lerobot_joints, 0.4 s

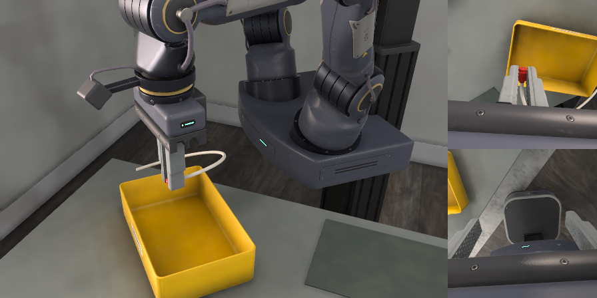R joints -47 39 -10 63 -9 91 39, 440 43 268, 0 0 -100, 0 -100 0, 110. L joints 20 28 2 57 -19 89 -10, 491 452 222, -1 0 -100, 16 -99 0, 10. Torso joints 412. Camera 600 947 581, -29 -79 -53, -94 34 0
{"right_j1.pos": -46.7, "right_j2.pos": 39.1, "right_j3.pos": -9.8, "right_j4.pos": 63.3, "right_j5.pos": -9.5, "right_j6.pos": 91.0, "right_j7.pos": 39.2, "right_grip.pos": 100, "left_j1.pos": 20.5, "left_j2.pos": 27.7, "left_j3.pos": 1.6, "left_j4.pos": 57.0, "left_j5.pos": -19.5, "left_j6.pos": 89.5, "left_j7.pos": -10.4, "left_grip.pos": 9, "t1.pos": 412.2}

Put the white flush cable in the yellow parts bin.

{"right_j1.pos": -46.7, "right_j2.pos": 39.1, "right_j3.pos": -9.8, "right_j4.pos": 63.3, "right_j5.pos": -9.5, "right_j6.pos": 91.0, "right_j7.pos": 39.3, "right_grip.pos": 100, "left_j1.pos": 21.6, "left_j2.pos": 30.8, "left_j3.pos": 1.1, "left_j4.pos": 65.1, "left_j5.pos": -19.5, "left_j6.pos": 78.2, "left_j7.pos": -8.7, "left_grip.pos": 0, "t1.pos": 412.2}
